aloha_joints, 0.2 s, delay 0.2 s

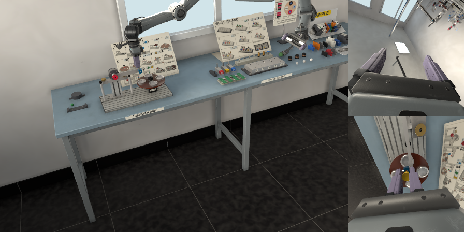R joints 46 30 25 37 -51 -89 -122, 567 -587 1042, 1 0 -100, -71 -70 0, 20. L joints -37 9 6 126 0 17 36, 424 288 1199, 96 -6 28, 18 90 -40, 94. Torso joints 618. Base. Camera 2148 464 1871, -74 -39 -55, -41 91 -9
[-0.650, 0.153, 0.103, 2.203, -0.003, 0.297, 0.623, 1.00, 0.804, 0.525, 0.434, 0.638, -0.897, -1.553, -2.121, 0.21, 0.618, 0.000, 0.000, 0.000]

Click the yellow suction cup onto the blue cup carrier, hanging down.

[-0.650, 0.152, 0.103, 2.206, -0.003, 0.294, 0.623, 1.00, 0.802, 0.515, 0.462, 0.662, -0.936, -1.590, -2.095, 0.00, 0.618, 0.000, 0.000, 0.000]
